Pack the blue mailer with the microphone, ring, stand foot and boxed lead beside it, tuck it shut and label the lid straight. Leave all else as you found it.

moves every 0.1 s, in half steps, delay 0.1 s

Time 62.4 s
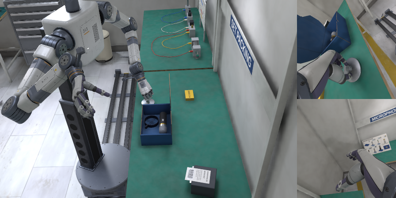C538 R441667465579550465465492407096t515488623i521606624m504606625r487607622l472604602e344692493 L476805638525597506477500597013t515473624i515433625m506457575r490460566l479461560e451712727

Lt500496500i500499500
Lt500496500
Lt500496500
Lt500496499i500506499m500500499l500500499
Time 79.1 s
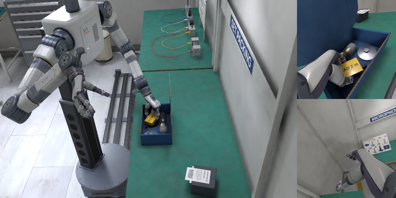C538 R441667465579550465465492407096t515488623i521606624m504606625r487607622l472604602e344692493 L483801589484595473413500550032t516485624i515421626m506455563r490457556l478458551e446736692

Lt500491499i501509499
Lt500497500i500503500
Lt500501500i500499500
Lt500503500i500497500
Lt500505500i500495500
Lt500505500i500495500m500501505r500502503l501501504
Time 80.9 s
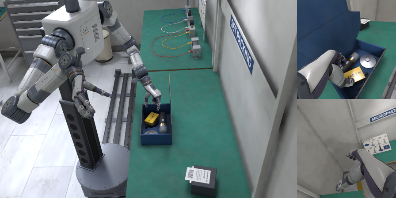C538 R441667465579550465465492407096t515488623i521606624m504606625r487607622l472604602e344692493 L484779589484595472413501550041t515491624i515415626m506456574r490460565l479461559e452732696

L500402500490498498500
L498440500
L500478500
hold
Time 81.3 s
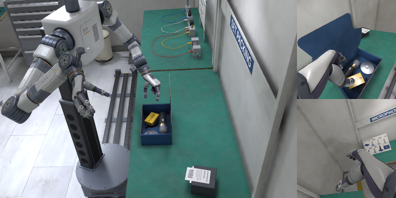C538 R441667465579550465465492407096t515488623i521606624m504606625r487607622l472604602e344692493 L484762589486593467413504549041t515491624i515415626m506456574r490460566l479461559e455730699

hold
hold
B501496500
B506485501
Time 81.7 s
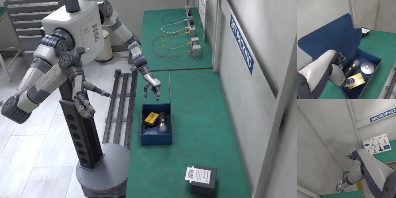C538 R441667465579550465465492407096t515488623i521606624m504606625r487607622l472604602e344692493 L485762589485593467413504549041t515491624i515415626m506456574r490460566l479461559e455730699

B511473502
B512469502
B509477501
B504490501
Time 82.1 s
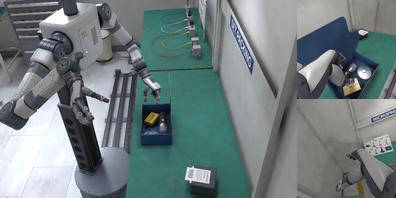C538 R441667452579551466465492407096t515488623i521606624m504606625r487607622l472604602e344692482 L484762577486593467413504549041t515491624i515415626m506456574r490460566l479461559e454730689

hold
hold
hold
hold
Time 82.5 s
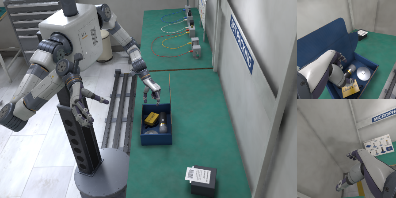C538 R441666454579550466465491407096t515488623i521606624m504606625r487607622l472604602e345692480 L484762578486593467413504548041t515491624i515415626m506456574r490460566l479461559e454730686

hold
hold
hold
hold
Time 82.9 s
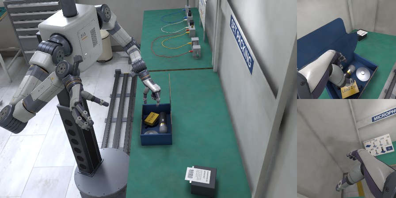C538 R441668451579551466465492407096t515488623i521606624m504606625r487607622l472604602e345692480 L484762576486593467413504548041t515491624i515415626m506456574r490460566l479461559e454730687

hold
hold
R500510494e500506500 L500508496e500506500
R500524496e500522500 L500522496e500522500
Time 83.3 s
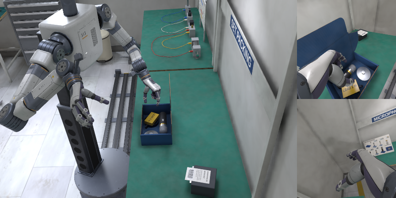C538 R441667452579550466465492407096t515488623i521606624m504606625r487607622l472604602e345692480 L484762577486593467413504548041t515491624i515415626m506456574r490460566l479461559e454730687

R500538500e500538502 L500538500e500538500
R500546502e498548502 L500548502e498544500
R500550502e498550504 L500550502e498544500
R500544500e500544502 L500544500e498544500
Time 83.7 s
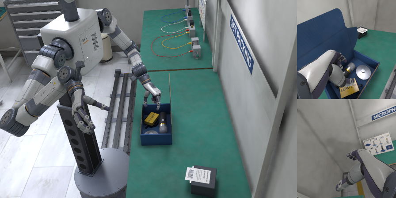C538 R441676452579551466465492407096t515488623i521606624m504606625r487607622l472604602e344699480 L484771577486593467413504548041t515491624i515415626m506456574r490460566l479461559e454736687

R500532498e504534494 L500530498e504540500
L500514498
L500502500
R500498502
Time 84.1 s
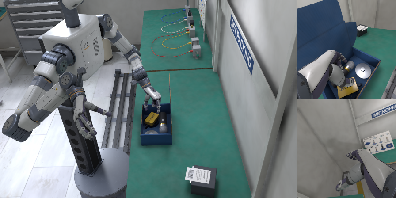C538 R441681452579550466465492407096t515488623i521606624m504606625r487607622l472604602e345706480 L484776577486593467413504548041t515491624i515415626m506456574r490460566l479461559e454744686

hold
hold
hold
Lt500501500i500499500m500500501
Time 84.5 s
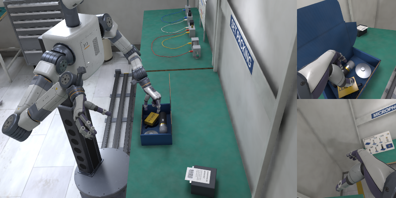C538 R441681452579550466465492407096t515488623i521606624m504606625r487607622l472604602e345706480 L484776577486593467413504548041t515491624i515415626m506456574r490460566l479461559e454743687

Lt500506501i501493501m499499514r500501505l500501502
Lt500513500i503485500m498485536r499497529l502504514
Lt500517499i505485499m498454547r496469552l499488540
Lt500515498i505487498m499442535r497438548l493455546
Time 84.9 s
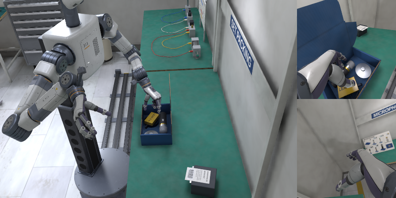C538 R441681452579550466465492407096t515488623i521606624m504606625r487607622l472604602e345706480 L484776577486593467413504548058t515500625i517404626m505451600r490461585l480464568e454744687

Lm500453514r499439525l492434526
Lm500477501r501468505l492446503
Lm500492500r501486498l499476495
Rt500501500i500499500m500499500r500499500l500499500 Lt500499500i500501500m500501500r500496499l500496499
